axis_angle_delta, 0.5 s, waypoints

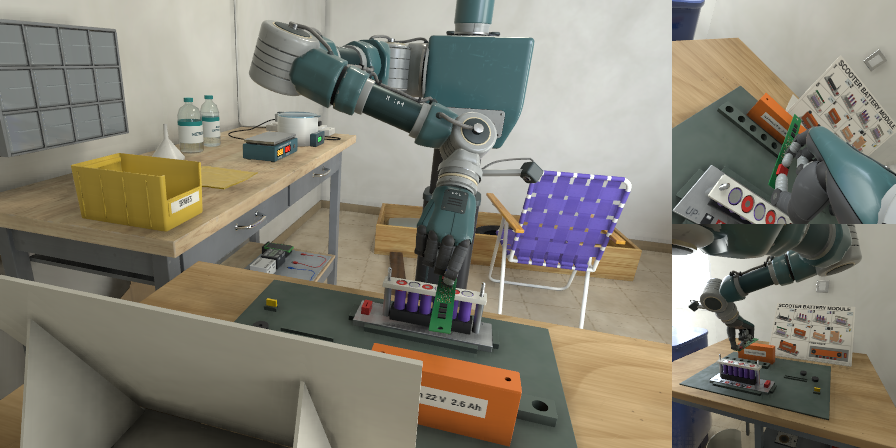R 477 19 940, 3 -9 -100, 100 0 3, 5, tips 18 33 107, 19 59 108, 6 45 62, -10 43 56, -22 42 51. Base. Camera 1101 28 1250, -90 -26 -35, -29 96 4

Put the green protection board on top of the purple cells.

position: -1.7 -2.9 0.8; rotation: 0.08 -0.01 1.00 34.2; gripper: 0.0; thumb: 0.0 0.3 -0.2; index: 0.1 -0.6 -0.3; middle: 0.0 -0.1 0.1; ring: 0.0 0.0 0.0; little: 0.0 0.0 0.0
base: 0.0 0.0 0.0
